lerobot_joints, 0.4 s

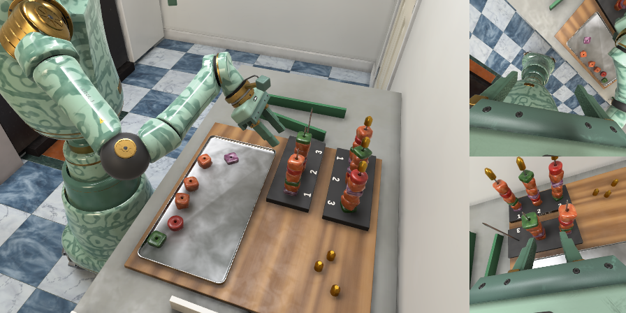R joints 47 49 -45 113 55 -111 -72, 556 -347 979, 61 -35 -71, -51 -86 -1, 46. L joints 132 1 -87 88 164 -115 127, 342 -67 1237, 0 0 -100, 0 -100 0, 110. Torso joints 346. Base. Camera 340 -984 1539, 12 71 -69, 98 -17 0
{"right_j1.pos": 46.6, "right_j2.pos": 49.3, "right_j3.pos": -44.8, "right_j4.pos": 112.7, "right_j5.pos": 55.2, "right_j6.pos": -110.7, "right_j7.pos": -71.8, "right_grip.pos": 41, "left_j1.pos": 132.2, "left_j2.pos": 1.2, "left_j3.pos": -87.4, "left_j4.pos": 88.1, "left_j5.pos": 164.0, "left_j6.pos": -115.0, "left_j7.pos": 127.1, "left_grip.pos": 100, "t1.pos": 346.1, "forward.pos": 0.0, "left.pos": 0.0, "turn_left.pos": 0.0}

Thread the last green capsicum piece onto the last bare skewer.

{"right_j1.pos": 33.1, "right_j2.pos": 65.3, "right_j3.pos": -42.5, "right_j4.pos": 128.8, "right_j5.pos": 54.3, "right_j6.pos": -107.2, "right_j7.pos": -61.9, "right_grip.pos": 41, "left_j1.pos": 132.2, "left_j2.pos": 1.2, "left_j3.pos": -87.4, "left_j4.pos": 88.1, "left_j5.pos": 164.0, "left_j6.pos": -115.0, "left_j7.pos": 127.2, "left_grip.pos": 100, "t1.pos": 346.1, "forward.pos": 0.1, "left.pos": 0.1, "turn_left.pos": 0.0}
